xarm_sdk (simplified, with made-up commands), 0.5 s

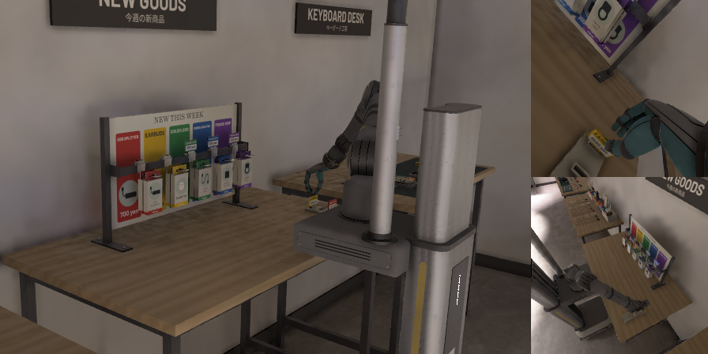R 446 -358 76, 5 0 -100, 100 0 5, 15, tips 12 26 105, 18 54 105, 4 53 105. Base. Camera -687 1516 622, 57 -79 -22, -81 -59 3
arm.set_servo_cartesian([446.2, -357.7, 76.1, 177.1, -0.2, 90.0])
arm.set_gripper_position(162)
arm.move_thumb(12.4, 25.7, 104.8)
arm.move_index(17.8, 53.8, 104.9)
arm.move_middle(3.7, 53.5, 105.1)
base.move(0.0, 0.0, 0.0)

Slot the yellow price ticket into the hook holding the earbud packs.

arm.set_servo_cartesian([445.6, -358.4, 48.2, 176.6, -0.2, 90.0])
arm.set_gripper_position(165)
arm.move_thumb(12.5, 25.5, 104.8)
arm.move_index(17.8, 53.9, 104.9)
arm.move_middle(3.7, 53.6, 105.1)
base.move(0.1, 0.0, 0.0)
